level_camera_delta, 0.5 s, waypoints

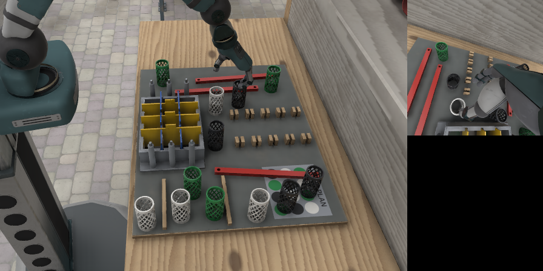R 88 670 904, -26 91 31, 88 36 -32, 69, tips 15 5 124, 23 89 126, 6 89 125. Base. Camera 843, 1 71 70, 100 -2 0

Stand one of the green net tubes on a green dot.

R608509595486441471501t500500500i500500500m500500500 B500500500
